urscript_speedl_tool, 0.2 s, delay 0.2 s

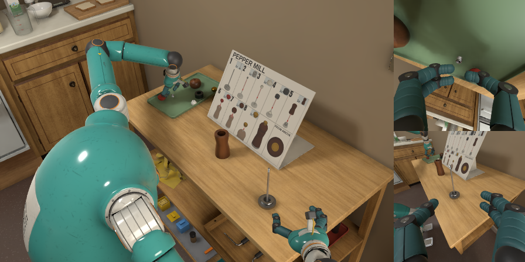R 190 802 597, -6 37 93, 100 0 6, 80, tips 0 -49 146, 12 48 147, -12 48 147. L -201 923 1419, -20 89 41, -57 23 -79, 16, tips 0 17 130, 12 -16 131, -12 -16 130. Base. Camera 960, -5 64 77, 100 8 0

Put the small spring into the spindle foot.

speedl(in_tool([0.000, 0.000, 0.000, 0.00, 0.00, 0.00]), a=5) # right
rq_move(93) # right
set_thumb([0.000, 0.000, 0.000]) # right
set_index([0.000, 0.000, 0.000]) # right
set_middle([0.000, 0.000, 0.000]) # right
speedl(in_tool([-0.001, 0.001, 0.015, -0.12, -0.07, -0.28]), a=5) # left
rq_move(221) # left
set_thumb([0.000, 0.000, 0.000]) # left
set_index([0.000, 0.000, 0.000]) # left
set_middle([0.000, 0.000, 0.000]) # left
set_base([0.000, 0.000, 0.00])
